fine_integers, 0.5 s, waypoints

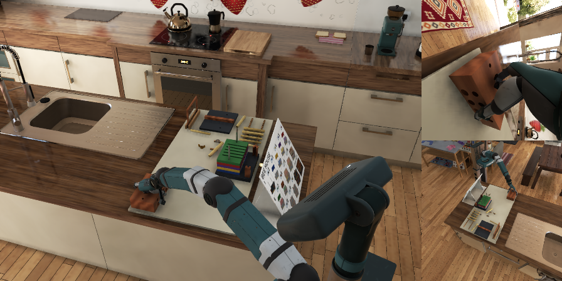R 811 -232 51, 13 -49 -86, 94 33 -4, 75, tips 14 -3 125, 20 43 63, 4 131 119. Base. Camera -102 632 1227, 46 -66 -59, -83 -56 -2
81108,-23189,5141,15488,22016,-4694,7478,1442,-275,12450,1987,4288,6332,412,13116,11851,0,0,0

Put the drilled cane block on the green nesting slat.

81036,-23284,4833,15440,22077,-4741,4732,643,3094,12506,2273,3960,6468,-150,11201,12671,0,0,3
